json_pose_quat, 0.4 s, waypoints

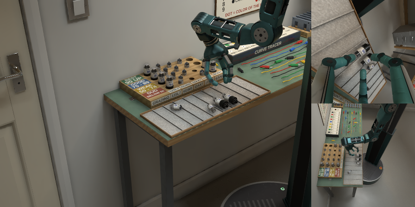R 240 -145 84, -18 53 -83, 48 78 39, 45, tips 0 -31 152, 27 16 153, -27 15 152. Base. Camera 588 1357 859, -4 -87 -49, -100 8 -4
{"arm": {"position": [0.240, -0.145, 0.084], "rotation": [0.155, -0.218, -0.931, -0.247], "gripper": 0.045, "thumb": [0.000, -0.031, 0.152], "index": [0.027, 0.016, 0.153], "middle": [-0.027, 0.015, 0.152]}, "base": [0.000, 0.000, 0.000]}

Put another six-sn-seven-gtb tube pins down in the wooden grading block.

{"arm": {"position": [0.234, -0.144, 0.077], "rotation": [0.167, -0.217, -0.926, -0.259], "thumb": [0.000, -0.030, 0.152]}}
